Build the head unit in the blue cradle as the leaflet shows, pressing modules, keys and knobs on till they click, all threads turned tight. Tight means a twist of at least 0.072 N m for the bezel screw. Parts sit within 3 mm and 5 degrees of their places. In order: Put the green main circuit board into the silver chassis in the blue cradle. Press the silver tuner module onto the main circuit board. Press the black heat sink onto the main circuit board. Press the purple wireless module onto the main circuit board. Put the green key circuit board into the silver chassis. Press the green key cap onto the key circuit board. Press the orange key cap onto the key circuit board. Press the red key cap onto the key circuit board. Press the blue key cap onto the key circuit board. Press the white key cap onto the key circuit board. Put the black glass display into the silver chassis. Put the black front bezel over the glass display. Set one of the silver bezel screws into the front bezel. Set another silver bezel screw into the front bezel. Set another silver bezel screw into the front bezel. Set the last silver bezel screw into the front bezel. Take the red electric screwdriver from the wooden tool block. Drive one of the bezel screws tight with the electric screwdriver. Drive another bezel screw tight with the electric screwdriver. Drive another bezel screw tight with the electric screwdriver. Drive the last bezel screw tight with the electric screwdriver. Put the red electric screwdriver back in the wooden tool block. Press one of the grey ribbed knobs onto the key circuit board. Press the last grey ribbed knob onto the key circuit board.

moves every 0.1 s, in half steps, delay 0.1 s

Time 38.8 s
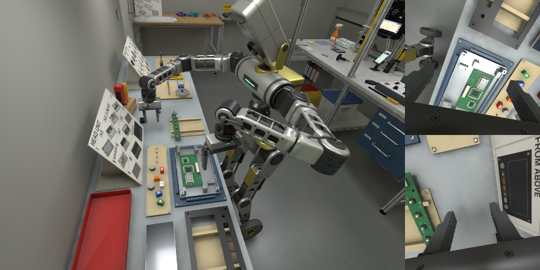C540 R440676485501600496402500479052e482618546 L523642379500600500407500464110e589599351

R443512585504498501500
R444516580505498503500
R451526573
R458536562
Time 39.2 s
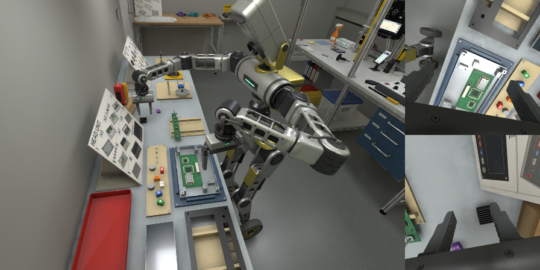C540 R427678504500600499403500478052e483618550 L523642379500600500407500464110e589599351

R472540542
R487538520
R496522507
R499508502
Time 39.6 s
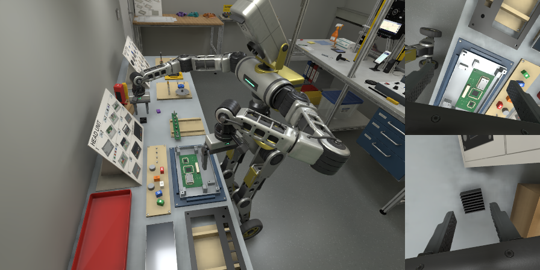C540 R421687514500600500403500478052e483621549 L523642379500600500407500464110e589599351

hold
hold
R500512500
R500526500
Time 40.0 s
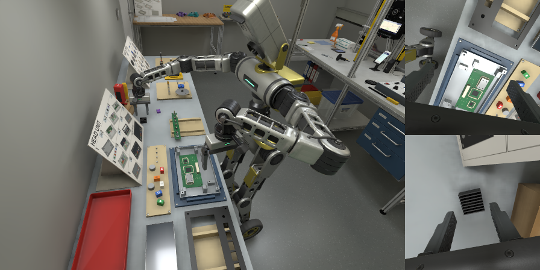C540 R420687514500600500403500478052e483621549 L523642379500600500407500464110e589599351

R500534500
R500536500
R502536500
R500530500
